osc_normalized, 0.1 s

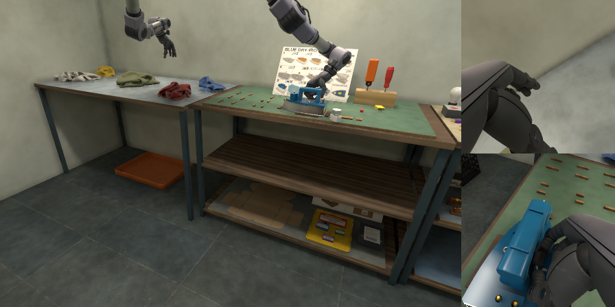R 250 -578 848, -40 -11 -91, 16 97 -18, 0, tips 16 36 108, 22 56 109, 5 43 69, -11 41 61, -27 38 55. L 592 425 985, 0 0 -100, -100 0 0, 96, tips 15 12 123, 26 -105 124, 5 -106 125, -16 -106 122, -40 -102 103. Base. Camera -1025 -622 1141, 85 31 -43, 35 -94 1

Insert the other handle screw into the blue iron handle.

[0.036, 0.002, 0.026, 0.000, 0.000, 0.000, 1.00, 0.000, 0.000, 0.000, 0.000, 0.000, 0.000, 0.000, 0.000, 0.000, 0.000, 0.000, 0.000, 0.000, 0.000, 0.000, 0.000, 0.000, 0.000, 0.000, 0.000, 0.000, -1.00, 0.000, 0.000, 0.000, 0.000, 0.000, 0.000, 0.000, 0.000, 0.000, 0.000, 0.000, 0.000, 0.000, 0.000, 0.000, 0.000, 0.000, 0.000]
